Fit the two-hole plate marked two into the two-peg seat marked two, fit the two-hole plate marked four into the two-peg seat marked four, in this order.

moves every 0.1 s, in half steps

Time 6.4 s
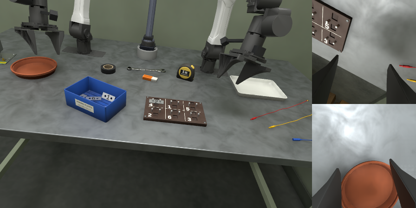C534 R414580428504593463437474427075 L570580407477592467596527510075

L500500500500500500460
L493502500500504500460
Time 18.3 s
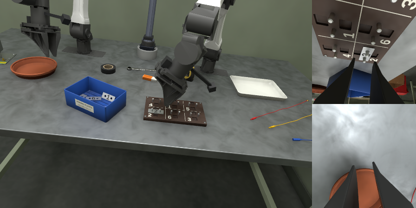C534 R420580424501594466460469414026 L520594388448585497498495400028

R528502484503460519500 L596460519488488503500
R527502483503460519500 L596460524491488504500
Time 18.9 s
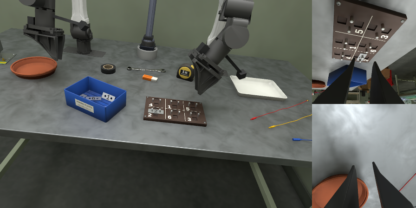C534 R427581420497595469498469405026 L544584393447584486509489401028

R529500482506460520500 L567472516497492502500
R528498480509460521500 L555474512496494500500
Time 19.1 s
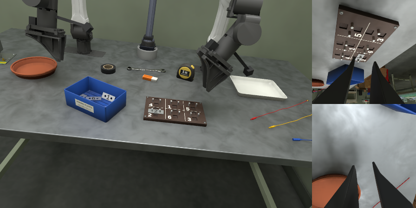C534 R429581418495595470511470405026 L550582394447583483511487401028

R528500480510460520500 L542474506496496500500
R527500483510462520500 L525482505
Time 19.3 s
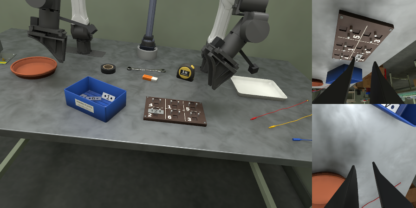C534 R432581416492596472523474406026 L554580395448583482512486402028

R527502483510462520500
R527502483511460521500
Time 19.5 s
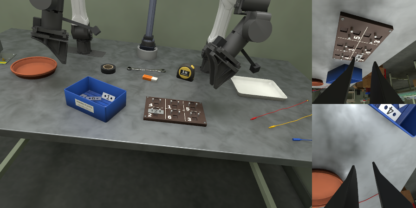C534 R433581415491596473532477408026 L554580395448583482512487402028

R529502482511460521500
R529502482513462520500
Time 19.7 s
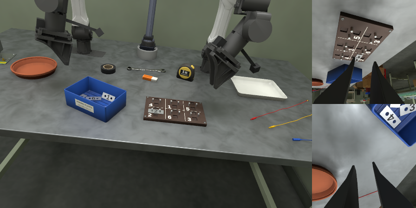C534 R436581413487596475546484413026 L554580395448583482512487402028

R530500483513462520500
R527500483514462522500
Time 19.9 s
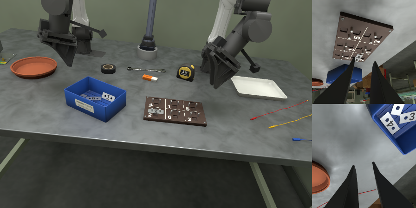C534 R439581412484596478556490418026 L554580395448583482512487402028

R528500484514462522500
R527502483516462521500
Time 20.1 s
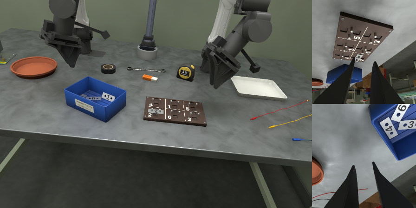C534 R441581410480596479566497425026 L554580395448583482513487402028

R527502483516464521500
R527502483516464521500
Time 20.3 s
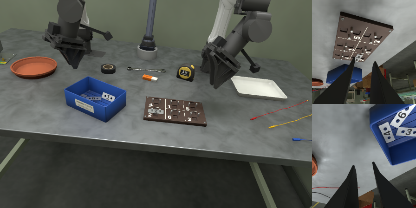C534 R443581409478596481571503430026 L554580395448583482513487402028

R527502483514464522500
R525502484515464519500
